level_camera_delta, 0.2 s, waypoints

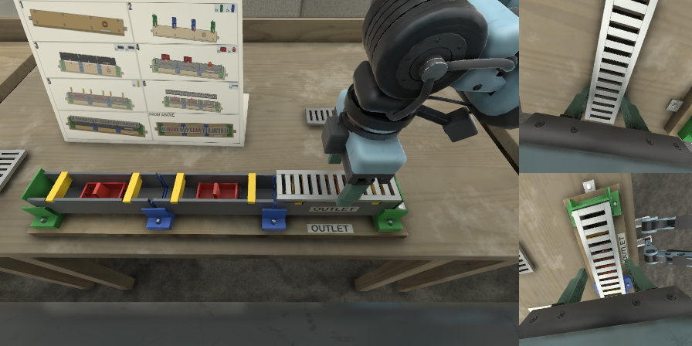R 125 303 195, 0 100 1, -1 1 -100, 68. L -551 398 191, 0 100 0, 100 0 0, 55. Base. Head 0 56. Camera 414, 0 83 56, 100 0 0

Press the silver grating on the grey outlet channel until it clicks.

R501499500500500500500 L500501500500500500490 B500500500 E499500
